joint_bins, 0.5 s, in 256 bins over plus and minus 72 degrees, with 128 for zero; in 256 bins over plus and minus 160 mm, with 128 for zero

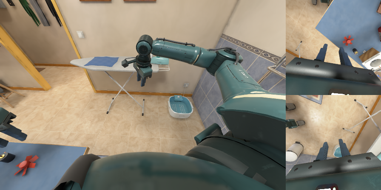R joints 88 53 -81 104 81 -90 -40, 499 -245 1084, 21 -1 -98, 98 1 21, 36. L joints 120 59 -119 112 -77 82 44, 418 278 1082, 0 0 -100, 7 100 0, 39. Torso joints 474. Base. Camera 101 -39 1406, 63 -35 -69, -48 -88 0

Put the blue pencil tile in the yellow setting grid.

128 128 128 128 128 128 128 82 128 128 128 128 128 128 128 89 128 158 101 138
